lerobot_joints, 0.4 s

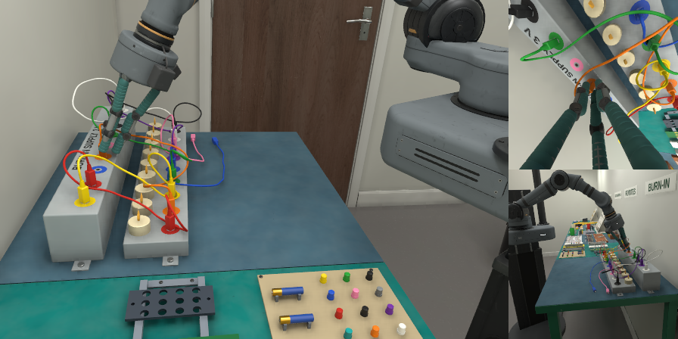R joints 11 -71 54 71 -2 35 -113, 493 490 110, 16 39 -91, -32 -85 -42, 14. Torso joints 767. Base. Camera -219 686 415, 72 -54 -44, -57 -82 6
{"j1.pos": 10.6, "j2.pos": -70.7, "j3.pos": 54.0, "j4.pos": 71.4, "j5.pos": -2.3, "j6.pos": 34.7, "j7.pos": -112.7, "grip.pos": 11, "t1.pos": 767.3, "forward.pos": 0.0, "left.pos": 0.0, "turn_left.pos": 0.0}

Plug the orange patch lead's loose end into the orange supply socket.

{"j1.pos": 10.6, "j2.pos": -70.7, "j3.pos": 53.8, "j4.pos": 71.4, "j5.pos": -2.4, "j6.pos": 34.9, "j7.pos": -112.8, "grip.pos": 23, "t1.pos": 767.3, "forward.pos": 0.1, "left.pos": 0.0, "turn_left.pos": 0.0}
